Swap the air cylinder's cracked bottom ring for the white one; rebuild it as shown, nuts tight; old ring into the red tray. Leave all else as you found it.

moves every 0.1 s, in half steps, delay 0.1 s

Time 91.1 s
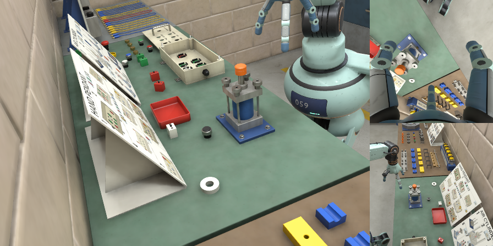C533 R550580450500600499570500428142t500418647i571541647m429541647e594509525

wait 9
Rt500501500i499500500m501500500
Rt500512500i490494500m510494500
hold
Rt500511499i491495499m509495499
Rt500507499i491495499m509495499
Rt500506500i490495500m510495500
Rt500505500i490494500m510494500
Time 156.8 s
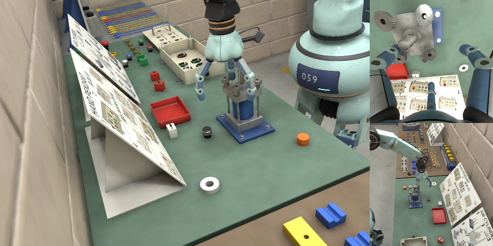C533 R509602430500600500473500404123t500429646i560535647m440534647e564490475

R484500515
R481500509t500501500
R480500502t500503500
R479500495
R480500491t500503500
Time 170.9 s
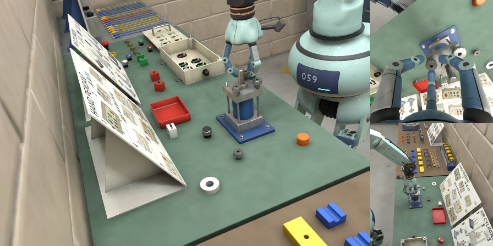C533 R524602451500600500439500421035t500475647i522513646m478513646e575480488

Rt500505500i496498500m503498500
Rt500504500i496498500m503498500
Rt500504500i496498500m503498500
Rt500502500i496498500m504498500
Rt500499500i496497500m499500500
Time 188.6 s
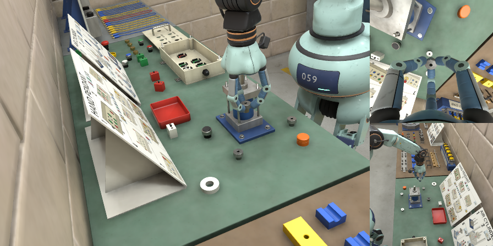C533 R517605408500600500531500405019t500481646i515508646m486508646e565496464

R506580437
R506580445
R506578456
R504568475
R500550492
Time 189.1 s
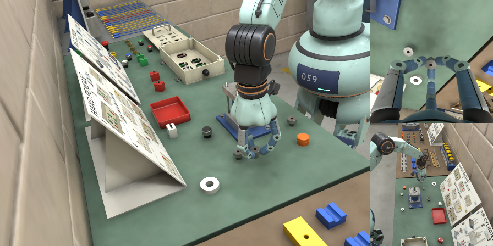C533 R519627392500600500531500405019t500481646i515508646m486507646e560513450

R499530499
R500512500t500510495i489492494m510494495
R500502500t500503498i496497498m503498498
Rt500499500i501501500m499500500
Rt500497500i503502500m497501500
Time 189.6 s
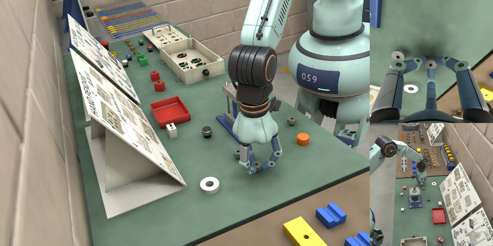C533 R519634391500600499531499405020t500480646i515508646m485508646e559517447

Rt500495500i504502500m496502500
Rt500494500i506503500m493504500
Rt500497500i504503500m495504500
hold
Rt500501500i501501500
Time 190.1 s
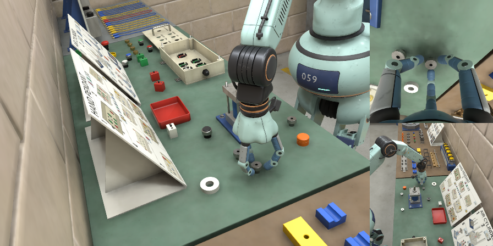C533 R519634391500600499532499405034t500474646i521512646m479511646e559517447

hold
hold
R500476500
R500448503500502500500t500496500i504502500m496502500
R500430511500506500500
R501420524501512499500m497502500
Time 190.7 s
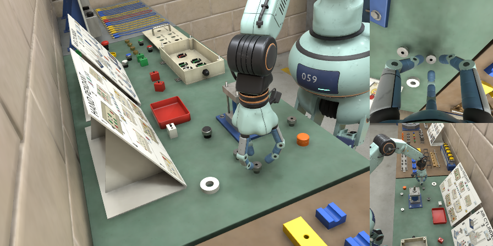C533 R519627391500600499530499405039t500473646i524514646m476513646e560514449

R500416538501516499500
R500418552500516500500
R501418568500518500500
R499422578503522500500
R498430585503524500500
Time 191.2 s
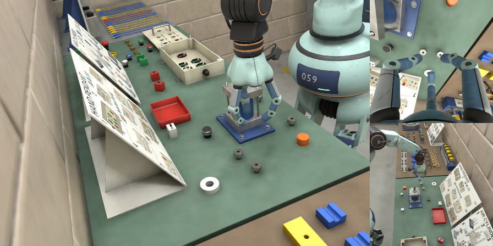C533 R519604405500600499515499401043t500471646i526515646m474515647e565498462

R499436589501524499500
R501444595501524499500
R500454596501522499500
R500468593501522499500
R499484583501520499500
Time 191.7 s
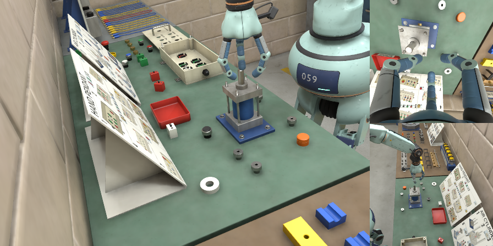C533 R519589430500600499494499400043t500471646i526515646m474515647e573483480

R500508558503514500500
R499532534503510500500
R498556513
R500572503500502500500
R500566500
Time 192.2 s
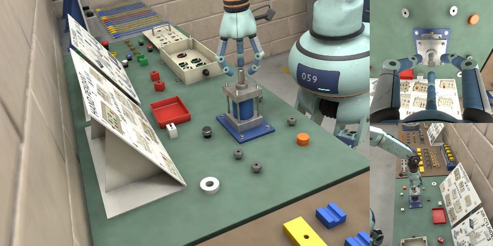C533 R519597441500600500483500401043t500471646i526515646m474515647e574481485

R501548499
R501522499
R500508500
hold
Rt500505500i496498500m504498500
hold
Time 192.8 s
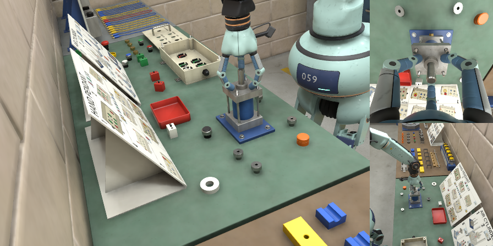C533 R519605441500600500483500401043t500471646i526515646m474515646e570484482

Rt500505500i496498500m504498500
Rt500505500i496498500m504497500
Rt500505500i496498500m504497500
Rt500502500i496498500m504497500
Rt500499500i496497500m501500500
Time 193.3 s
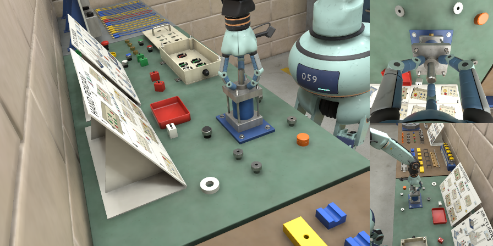C533 R519605441500600500483500401031t500477647i520512647m480512647e570484482

Rt500504498i496497498m505497498
Rt500511495i489493494m512493494
Rt500514494i486492492m515491492
Rt500513495m514492493
R500498500
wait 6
R500478500
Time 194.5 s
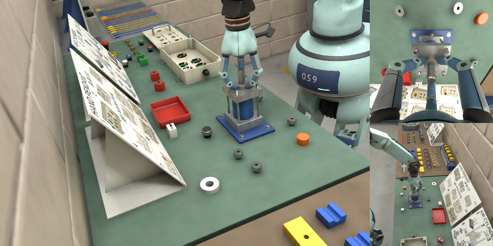C533 R519605441500600500483500401027t500479646i518511646m481511646e570484482

R500456500
R501436501
R500422500t500513494i485491492m515490491
R499416501t500515494i483490491m517488491
R498424504t500516493i481489490m519487489
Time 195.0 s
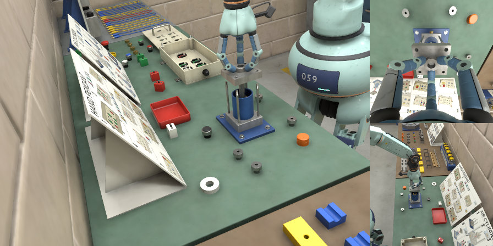C533 R519591441500600500483500401027t500479646i518511646m481511646e575480486

R494438514m519488489
R489456527
R483480546
R477504563
R472528573
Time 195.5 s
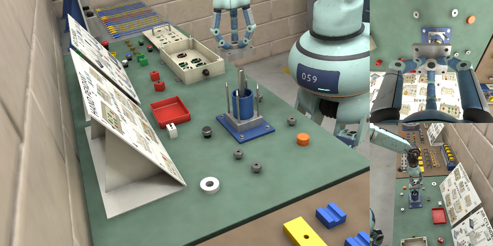C533 R517579449500600500483500401026t500479646i518511646m481510646e581477492

R471546577
R472562576
R474572571
R478576562
R481584556i482488489
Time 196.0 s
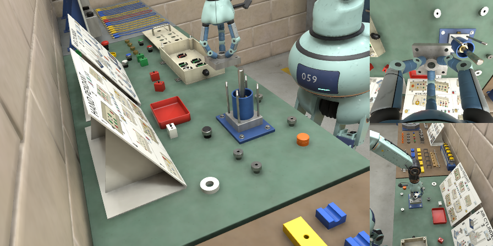C533 R509595469500600499483499401026t500479646i518511646m481510646e574479495

R483590546
R485594539
R491594528
R494588517
R497572508
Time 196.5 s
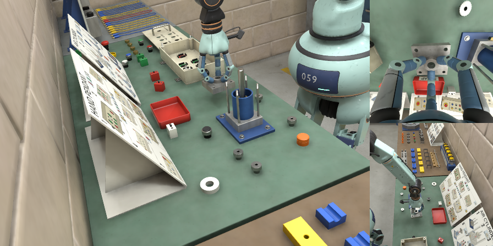C533 R505620480500600500483500401026t500479646i518510646m481510646e558487493

R500552503
R503528500
R503514500t500512495i486492493m515491493
R500504500t500504498i495497498m505497498
Rt500499500i501500500m499500500
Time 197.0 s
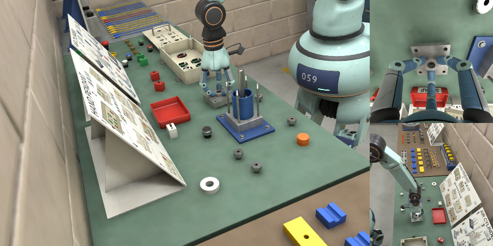C533 R505631480500600500483500401026t500479646i518510646m481511646e549494491

Rt500497500i502501500m497501500
Rt500495500i504502500m496502500
Rt500493500i506504500m494503500
Ri505503500
Rt500497500i503502500m497502500
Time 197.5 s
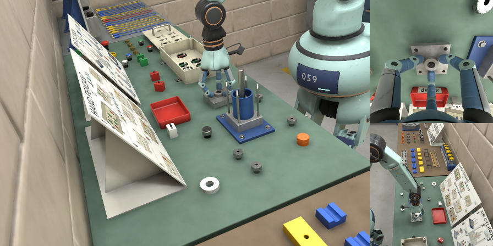C533 R505631480500600500483500401039t500472647i524513646m476513646e549494491

hold
R500496500
R500494500
hold
hold
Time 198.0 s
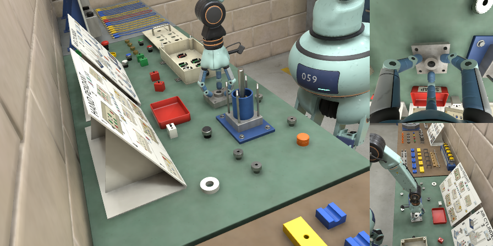C533 R505630480500600500483500401043t500470647i526514646m474515646e550493491

hold
hold
hold
R500502500
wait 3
R501474499
R502446496t500505500i496498500m504498500
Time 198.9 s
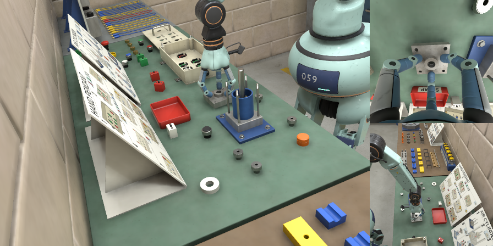C533 R505630480500600500483500401043t500470647i526514646m474515646e549494491

R505426490
R508416479t500505500i496498500m504498500
R514412462t500501500
R519412447t500505498i494497498m506496498
R525416436t500502499i498499499m502499499
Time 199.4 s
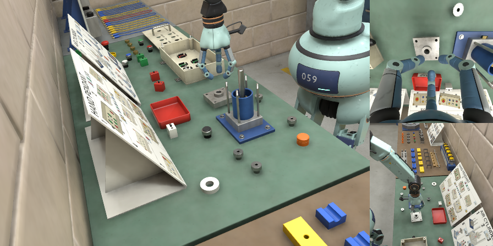C533 R507611476499600500483500401034t500476647i522512646m478513646e563484493

R526426429t500506498i493496497m507496497
R529432420t500500501i499500500m501500500
R531442416t500504499i495497498m505497498
R531458416t500497501i503502502m496502502
R528476419t500497501
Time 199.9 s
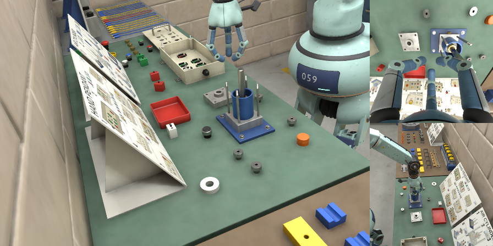C533 R514591456500600500483500401023t500480646i516510644m484510645e576479492

R522502438m496502502
R514524462i502501501
R506550483
R503568494
R500562500
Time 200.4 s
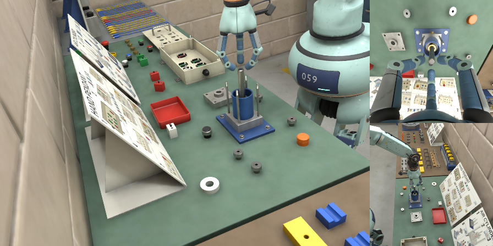C533 R520594441500600500483500401029t500477646i519511646m480511646e575481486

R500548500
R500524500
R500508500
hold
Rt500505500i496498500m504498500
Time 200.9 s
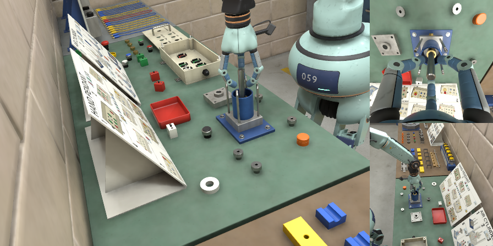C533 R520604441500600500483500401029t500477646i519511646m480511646e571484482

hold
Rt500505500i496498500
Rt500505500i496498500m504498500
Rt500505500i496498500m504498500
Rt500505500i496497500m504498500
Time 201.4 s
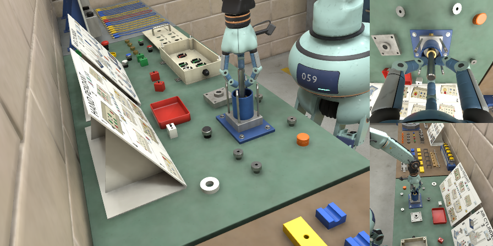C533 R520604441500600500483500401018t500484647i515509647m485509646e570484482

Rt500505500i496497500m504498500
Rt500499500i496497500m500499500
R500500500t500503498i496498498m504497498
Rt500508496i491495495m509494495
Ri491495494m510494494
Rt500508496
Rm509495495
Rt500508496
hold
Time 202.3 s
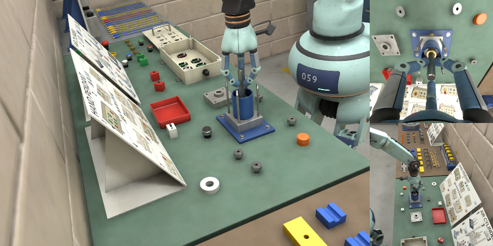C533 R520604441500600500483500401011t500487646i511507646m488507646e570484482

hold
R500482500i491494494m510494494
R500460500t500509496i490494494
R501438501m511493494
R500424500t500510495i489493493m511493493
R500418500t500511495i488493493m512492493
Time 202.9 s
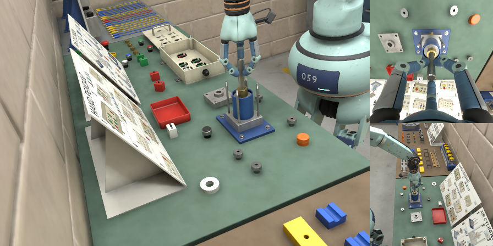C533 R520595441500600500483500401011t500487646i511507646m488507646e574481485

R500422500
R502438493
R506454480
R515480461
R523500443
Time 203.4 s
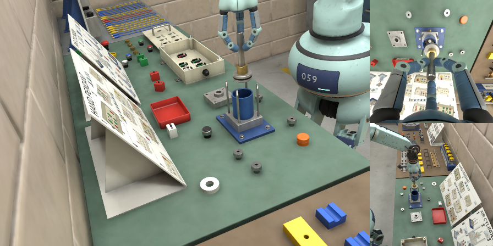C533 R521578438500600500483500401011t500487646i511507646m488507646e580478490

R528524427
R531544422
R529560426
R526568434
R523578443
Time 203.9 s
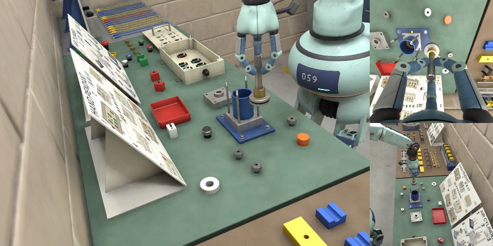C533 R528589419500600500483500401011t500487646i511507646m488507646e577482479

R518582452
R512584466
R509582478
R505568490
R502548496
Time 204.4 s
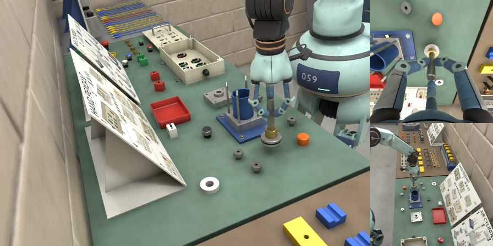C533 R532611409500600500483500401011t500487646i511507646m488507646e571492465

R500528500
R501514501t500508496i491494495m509493495
Rt500503499i497498499m503498499
Rt500499500i501501500m499501500
Rt500497500i503502500m497502500
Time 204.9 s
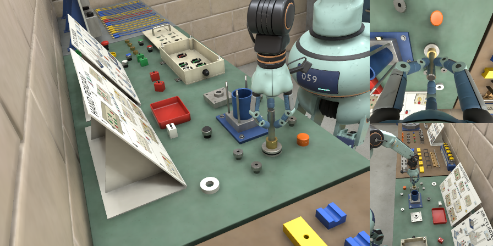C533 R532617409500600500483500401012t500487647i512507647m487508647e569496461

Rt500495500i504502500m496502500
Rt500491500i508504500m492504500
Ri506503500m495502500
hold
hold
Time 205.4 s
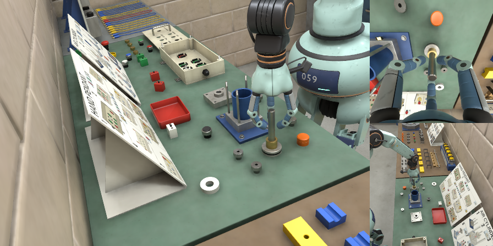C533 R532617409500600500483500401029t500478647i519511646m481512647e569496462

hold
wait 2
R500482500
R500464500
R500456500
R500456500
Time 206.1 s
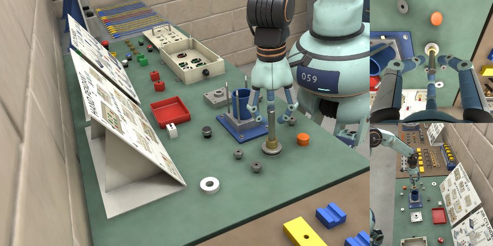C533 R532612409500600500483500401030t500477647i520512647m480511647e570494463

R499456501
R496458504t500494500i505503500m495503500
R492464515t500482500i516509500m484509500
R489472527t500482500i516509500m484509500
R486478535
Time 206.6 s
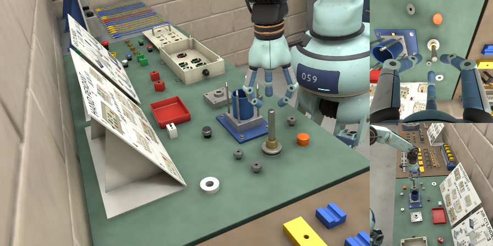C533 R531601411500600500483500401050t500466647i528516647m472516647e573489468

R486484538
R485488539
R483490541
R483492541
R483494541
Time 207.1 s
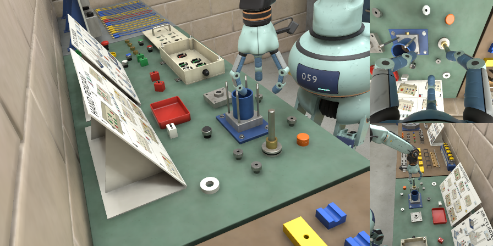C533 R527597422500600499483499401068t500458647i536521647m464521647e574485475

R483496541
R483498541
R485500542
R485502542
R485504539
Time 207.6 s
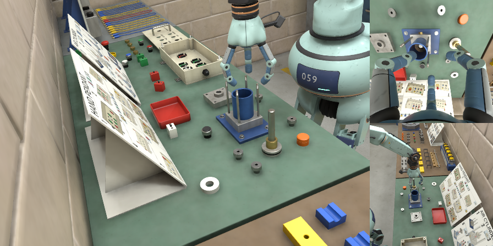C533 R523597432500600500483500401068t500458647i536521647m464521647e574483481

R485510536
R488520531
R491530522
R494538511
R497542503
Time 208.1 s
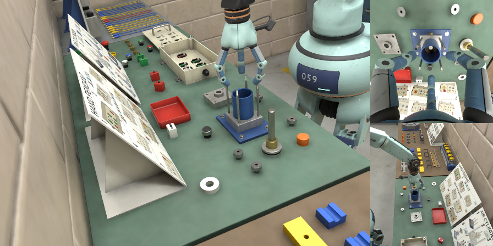C533 R519602441500600500483500401068t500458647i536521647m464521647e572483483

R500544500
R501544499
R503540500
R500534500
R500522500
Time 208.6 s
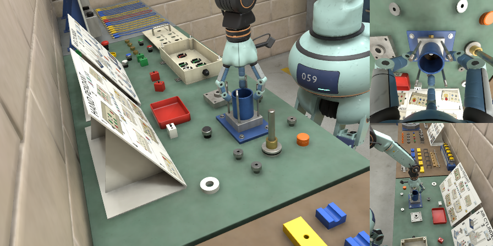C533 R519613441500600500483500401068t500458647i536521647m464521647e566487479

hold
hold
Rt500505500i496497500m504498500
hold
Rt500505500i496497500m504498500
Rt500505500i496498500m504497500
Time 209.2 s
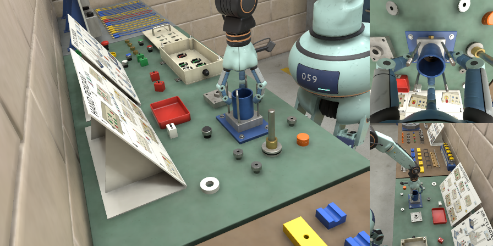C533 R519615441500600500483500401062t500461647i534519647m466520647e565488478

Rt500505500i495498500m504497500
Rt500506500i495498500m504497500
Rt500501500i499499500m501500500
Rt500506498i493496498m507496498
Rt500511496i487492495m514492495
Rt500515495i482490493m518490493
Ri483490494
Rt500513496
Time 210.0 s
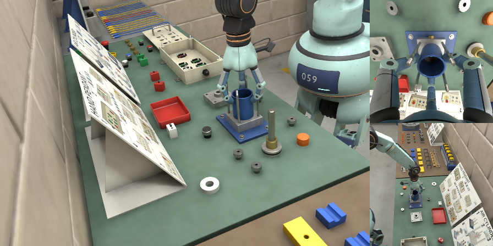C533 R519615441500600500483500401052t500467646i530517646m470517646e565488478

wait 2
R500480500
R500460500
R500440500
R500426500
R500418500
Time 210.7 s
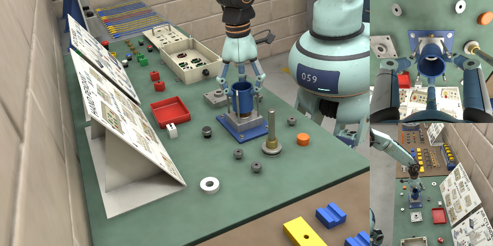C533 R519608441500600500483500401052t500466646i530517646m470517646e569485481

R500420500
R496430498
R492442491
R478456474
R462470456
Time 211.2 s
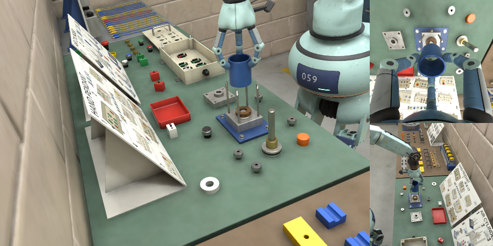C533 R519588440500600500483500401052t500466646i530517646m470517646e576480487

R449488443
R445508436
R447526438
R452542443
R460556452
